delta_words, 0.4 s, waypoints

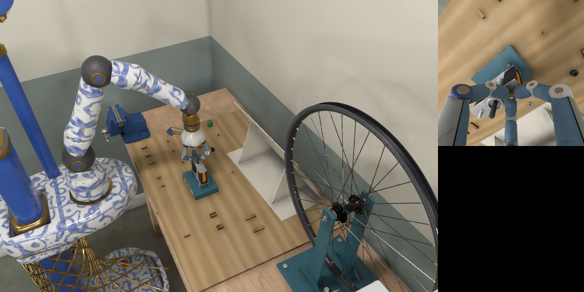R -136 1007 1080, -1 100 0, 69 1 72, 9, tips 0 -12 132, 11 7 133, -11 6 133. Base. Camera 1140, -3 66 75, 100 4 0

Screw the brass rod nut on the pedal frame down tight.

R right 0 ccw 42 open 4t500498499i502500499m498501499 B500500500
